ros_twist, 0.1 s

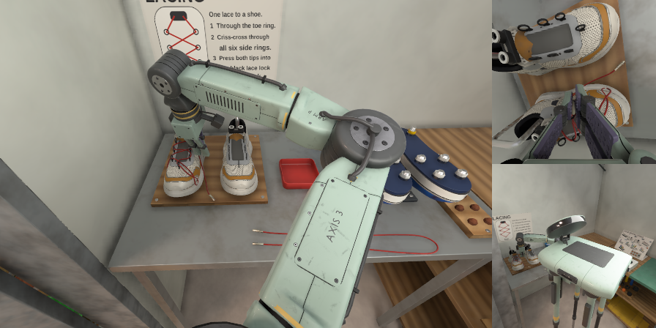R 756 -51 131, 25 -14 -96, -83 48 -29, 4. Base. Head -17 41. Camera 237 -25 516, 72 -22 -66, -29 -96 0

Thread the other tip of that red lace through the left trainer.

twist: {linear: {x: -0.196, y: -0.082, z: -0.036}, angular: {x: 0.24, y: 0.33, z: -0.97}}
gripper: {position: 0.000}
cmd_vel: {linear: {x: 0.000, y: 0.000}, angular: {z: 0.00}}
head: {pan: 0.00, tilt: 0.00}
